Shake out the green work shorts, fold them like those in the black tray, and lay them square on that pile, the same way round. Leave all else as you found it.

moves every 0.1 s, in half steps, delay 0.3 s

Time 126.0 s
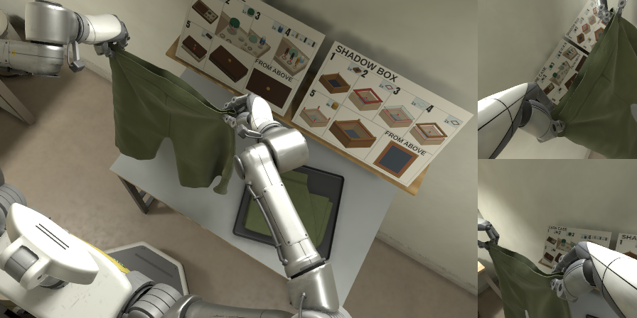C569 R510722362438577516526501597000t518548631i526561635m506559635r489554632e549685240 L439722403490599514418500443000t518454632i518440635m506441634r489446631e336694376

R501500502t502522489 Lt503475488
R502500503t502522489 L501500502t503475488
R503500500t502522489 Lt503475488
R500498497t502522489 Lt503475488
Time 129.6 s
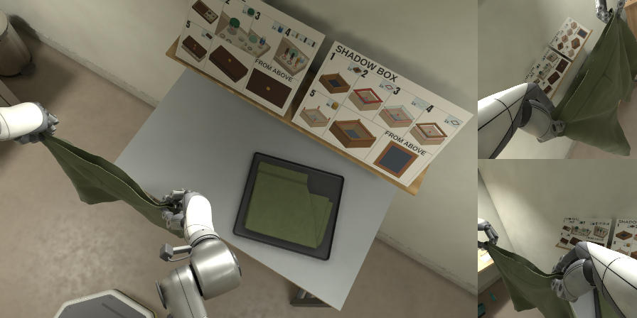C569 R478721304438577517526500597000t518548631i526561635m506559635r489554631e517686183 L405721344490599514418500442000t518454632i518440635m506441634r489446631e303694318

Rt502522489 Lt503475488
Rt502522489 Lt503475488
Rt502522489 Lt503475488
Rt502522489 Lt503475488
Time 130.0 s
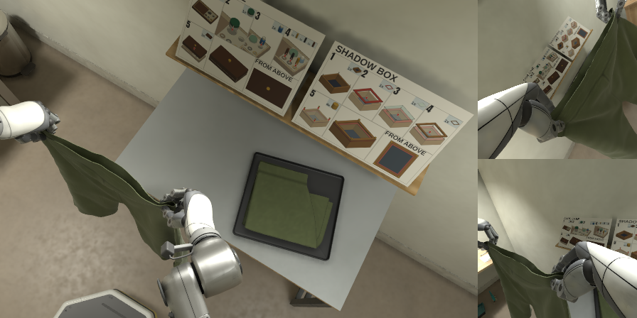C569 R478722304438577517526500597000t518548631i526561635m506559635r489554631e517686183 L406721344490599514418500442000t518454632i518440635m506441634r489446631e303694318

Rt502522489 Lt503475488
Rt502522489 L498496497t503475488
Rt502522489 Lt503475488
Rt502522489 Lt503475488
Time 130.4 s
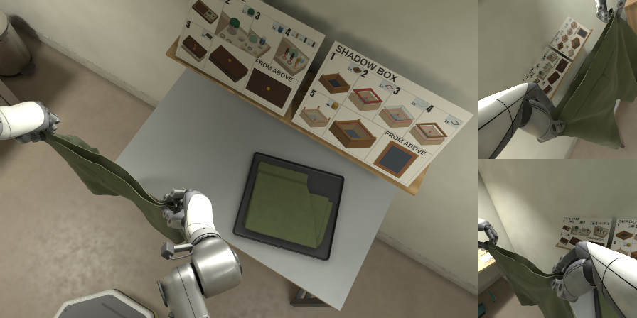C569 R478722304438577516526500597000t518548631i526561635m506559635r489554631e517686183 L406721345490599514418500442000t518454632i518440635m506441634r489446631e303694318

R498498497t502522489 Lt503475488
Rt502522489 Lt503475488
Rt502522489 Lt503475488
Rt502522489 Lt503475488
